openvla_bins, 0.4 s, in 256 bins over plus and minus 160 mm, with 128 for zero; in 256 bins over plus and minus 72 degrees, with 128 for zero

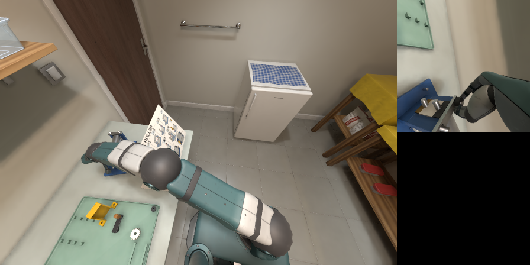R -521 133 707, -11 11 99, -98 17 -12, 7, tips 14 32 124, 15 63 125, 6 44 70. Base. Camera 803, 0 -60 -80

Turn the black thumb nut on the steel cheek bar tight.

128 126 129 89 153 164 0 127 118 135 125 138 136 128 128 126 128 128 128
